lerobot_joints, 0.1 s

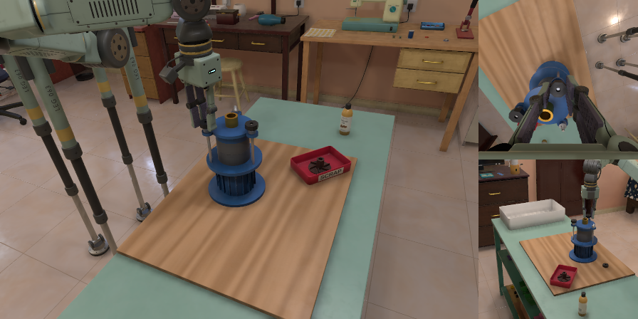R joints 66 111 -78 122 -66 89 153, 611 -2 231, 0 0 -100, -100 8 0, 27. Torso joints 566. Base. Camera 1096 -421 572, -56 59 -58, 76 65 -6
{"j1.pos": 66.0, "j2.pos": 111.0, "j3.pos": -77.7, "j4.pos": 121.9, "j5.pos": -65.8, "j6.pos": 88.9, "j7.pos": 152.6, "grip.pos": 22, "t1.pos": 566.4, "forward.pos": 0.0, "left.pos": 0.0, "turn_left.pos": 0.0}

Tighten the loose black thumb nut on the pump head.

{"j1.pos": 66.0, "j2.pos": 111.0, "j3.pos": -77.7, "j4.pos": 121.9, "j5.pos": -65.8, "j6.pos": 88.8, "j7.pos": 152.5, "grip.pos": 0, "t1.pos": 566.4, "forward.pos": 0.0, "left.pos": -0.2, "turn_left.pos": 0.0}
